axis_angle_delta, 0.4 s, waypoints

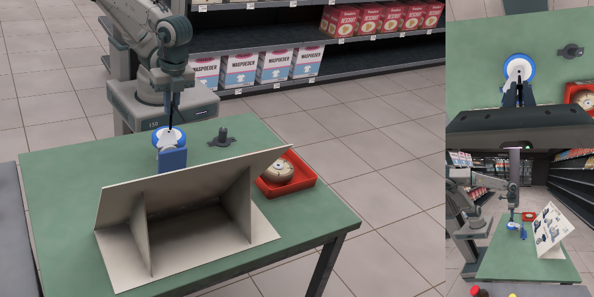R 426 -137 182, -1 0 -100, 11 99 0, 11. Base. Camera 1297 -613 773, -64 50 -58, 55 83 10

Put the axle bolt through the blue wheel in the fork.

position: -0.5 0.0 -0.6; rotation: 0.93 -0.37 0.00 0.7; gripper: 0.0
base: 0.0 0.0 0.0
